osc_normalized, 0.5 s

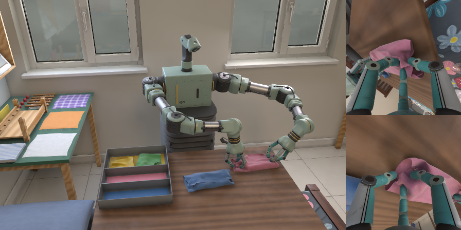R 450 198 19, 0 18 -98, 0 98 18, 35, tips 0 -25 146, 22 13 146, -22 13 147. L 448 388 29, 0 -62 -79, 0 79 -62, 21, tips 0 20 145, 15 -9 144, -16 -9 144. Base. Camera 1638 -288 973, -88 11 -47, 13 99 -2

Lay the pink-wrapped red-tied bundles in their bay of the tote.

[0.004, 0.006, 0.000, 0.022, 0.002, 0.002, 1.00, 0.000, 0.103, -0.037, -0.116, -0.069, -0.052, 0.120, -0.070, -0.056, 0.003, -0.002, -0.003, -0.095, -0.003, -0.001, 0.70, 0.000, -0.006, 0.000, 0.000, 0.000, 0.000, 0.000, 0.000, 0.000, 0.000, 0.000, 0.000]
